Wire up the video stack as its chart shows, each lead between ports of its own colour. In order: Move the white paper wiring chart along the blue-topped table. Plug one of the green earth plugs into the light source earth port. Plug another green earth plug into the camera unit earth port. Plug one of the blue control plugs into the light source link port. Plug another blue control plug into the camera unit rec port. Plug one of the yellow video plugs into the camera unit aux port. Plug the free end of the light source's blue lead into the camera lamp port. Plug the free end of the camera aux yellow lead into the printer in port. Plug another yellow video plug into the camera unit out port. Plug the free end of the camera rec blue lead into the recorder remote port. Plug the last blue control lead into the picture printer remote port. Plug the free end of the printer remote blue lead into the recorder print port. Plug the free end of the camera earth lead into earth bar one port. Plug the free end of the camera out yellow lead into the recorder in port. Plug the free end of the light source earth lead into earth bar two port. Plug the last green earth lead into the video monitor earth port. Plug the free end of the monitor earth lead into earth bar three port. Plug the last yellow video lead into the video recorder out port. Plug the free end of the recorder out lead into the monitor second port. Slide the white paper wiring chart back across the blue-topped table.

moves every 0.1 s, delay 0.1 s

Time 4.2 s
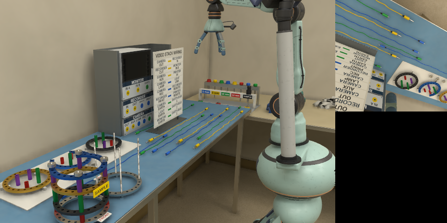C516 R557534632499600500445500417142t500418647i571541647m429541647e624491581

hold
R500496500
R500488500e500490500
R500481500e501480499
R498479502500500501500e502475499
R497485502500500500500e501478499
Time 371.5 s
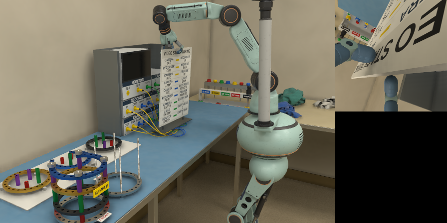C516 R510542694529581551413500549041t500472632i525514633m475514633e579494658

Rt500487512i515509513m485509513
Rt500482513i515509511m485509511
Rm491505505
Rt500493503i504502502
Rt500498500
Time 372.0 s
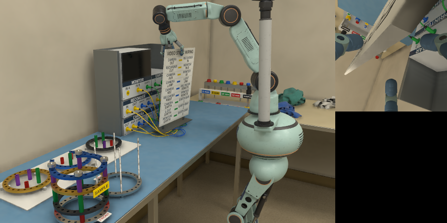C516 R510542694529581551413500549079t500454647i541524646m459524646e579494658

Rt500498499
Rt500499500
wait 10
R501500501t500505500i496498500m504497499
R502500502
R502500503500501500500t500505498i496497499m504498499
R503500503t500504497i496497497m506497494
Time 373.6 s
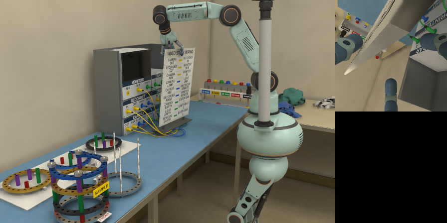C516 R511542694529581551413500549075t500455647i540523647m461522646e579494658

R503500503t500499500i496497495
R503500503500501500500i496498494m504498494
R503500503i496498494m504498494
R503500503t500499501i496498494m504498494
R503500502500501500500i496498494m504497495
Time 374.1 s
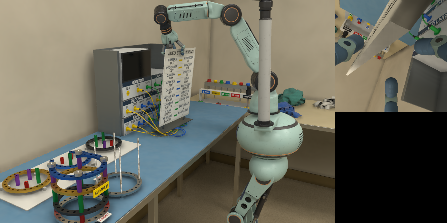C516 R512542696529581551413500550064t500455646i533519640m468518638e580493659

R502500502i496498495m504497497
Ri496498496m504498498
Rt500499500i496498498m504498499
Rt500498500i496498499m505498500
Rt500485500i496497500m504498500
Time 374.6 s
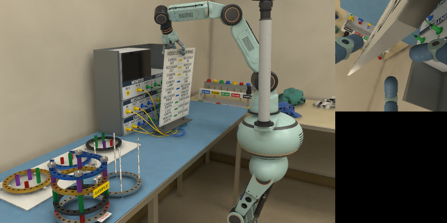C516 R513542697530581551414500551055t500455647i527515633m475515632e581493659

Rt500483500i496498500m504498500
Rt500485500i496498500m504497500
Rt500490500i496498500m504497500
Rt500492500i496498500m504497500
Rt500493500i496497500m504498500
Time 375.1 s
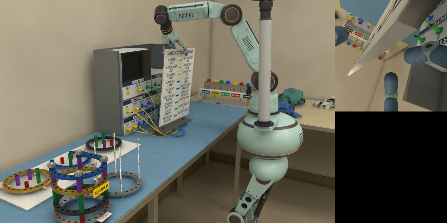C516 R513542697530581551414500551059t500435647i521512632m481511633e581493659

Rt500495500i496497500m504498500
Rt500496500i496497500m504498500
Ri496498500m504498500
Rt500498500i496498500m504498500
Rt500498500i496498500m504497500
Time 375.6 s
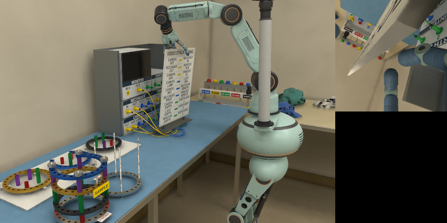C516 R513542697530581551414500551055t500426647i515508633m486508633e581493659

Ri496498500m504497500
Rt500498500i496498500m505497500
Rt500498500i496498500m505498500
Rt500498500i496497500m505498500
Rt500498500i496497500m504498500
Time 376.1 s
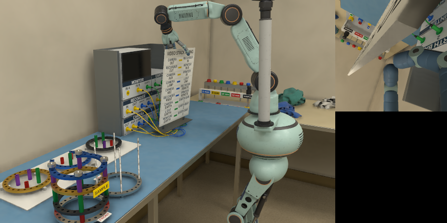C516 R513542697530581551414500551048t500423647i510506633m493504633e581493659

Rt500498500i495497500
Rt500503501i496498497m504498497
Rt500517504i488494490m512494489
Rt500502500i496499499m502500499
Rt500497498
Rt500494497
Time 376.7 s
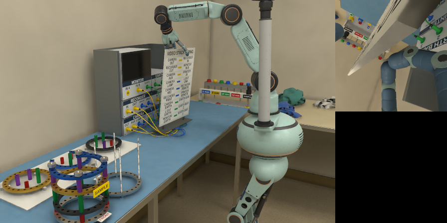C516 R513542697530581551414500551039t500431649i507501633m494499632e581493659

hold
hold
Rt500499501i496498497m505500497
Rt500512504i486493488m514494488
Rt500501500i497499499m503501499
Rt500498499i499501500m501502500
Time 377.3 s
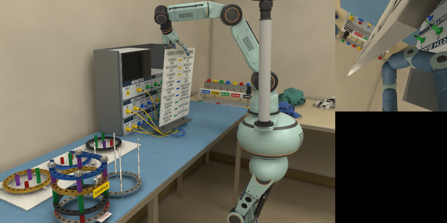C516 R513542697530581551414500551040t500427648i506501633m495500633e581493659

Ri499502500
Rt500497499
hold
hold
Rt500504502i493497494m507497494
Rt500519504i484491484m516492484
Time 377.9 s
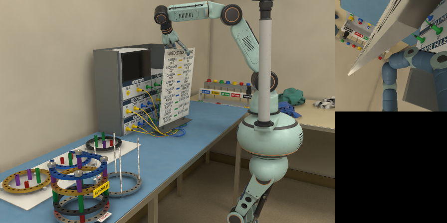C516 R513542697530581551414500551043t500425647i507502634m494501634e581493659

Rt500532504i477488474m523489475
Rt500530502i477490475m522491476
Ri479494479m521495479
hold
Ri480497481m521498481
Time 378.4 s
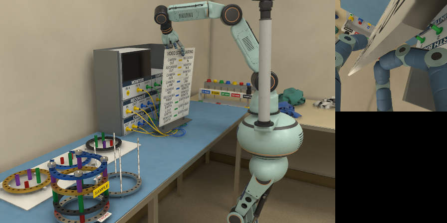C516 R513542697530581551414500551024t500460651i505492628m495491628e581493659

Ri480498481m520499482
Ri481498481m519499482
hold
Ri482499482m518499482
Rm518500483
Ri483499483m517500484
hold
Ri483500484m516500484
Ri484500484
Rm515501485
Ri485500485
Rm515501486
Ri485500486
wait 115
Ri493506501m507506501
Ri495508504m504508504
Rm505508504
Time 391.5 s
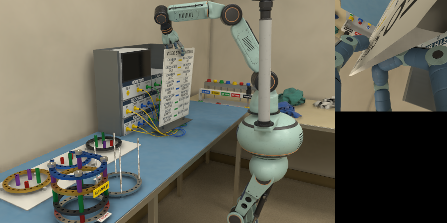C516 R513542697530581551414500551025t500461651i506491625m495490625e581493659

Ri495504503m505505503
Ri495502502m505503502
Ri495501502m505502502
Ri496501503m504501503
Ri496501503m504502503
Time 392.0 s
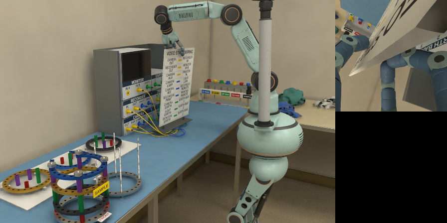C516 R513542697530581551414500551018t500461651i506500635m494499635e581493659

Ri497501503m503502503
Ri499501503m502502503
Ri500502504m501502504
Ri501502504m500503504
Rt500509499i501502504m498503504
Rt500524496i501501502
